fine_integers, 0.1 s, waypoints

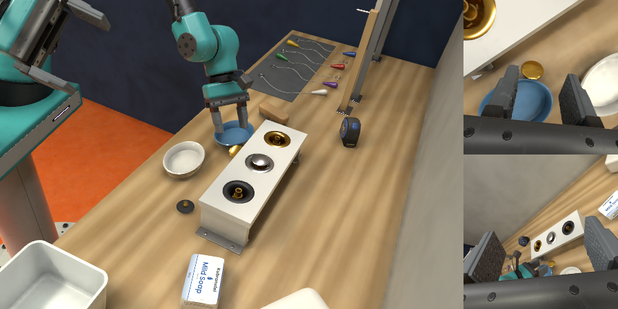R 521 -249 364, 96 -2 -26, -19 -74 -64, 94. L 686 41 85, 36 -41 -84, -82 -57 -8, 50. Camera 827 -682 612, -14 75 -64, 97 25 8
52140,-24942,36422,-20551,8115,-15837,9400,68627,4086,8520,24980,-13382,7939,4990

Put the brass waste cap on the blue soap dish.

52167,-24940,36418,-20553,8116,-15838,9400,69115,3776,6046,24971,-13442,8173,4990
